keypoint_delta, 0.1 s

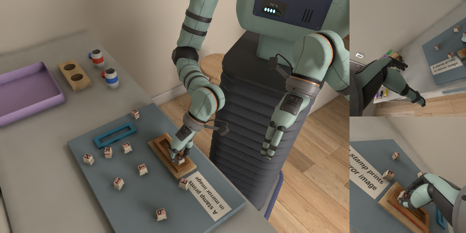R 13 669 480, 0 100 -1, -83 -1 -56, 7, tips 13 25 104, 13 53 105, 6 37 53. L 220 474 394, 0 100 0, 53 0 85, 81, tips 13 10 103, 18 -89 104, 3 -90 105. Base. Camera 735, 0 71 70, 100 0 0

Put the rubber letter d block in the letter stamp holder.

R499500499496501498508501507t501507498i502493498m500500501 L500500500500500500500500500 B500500500
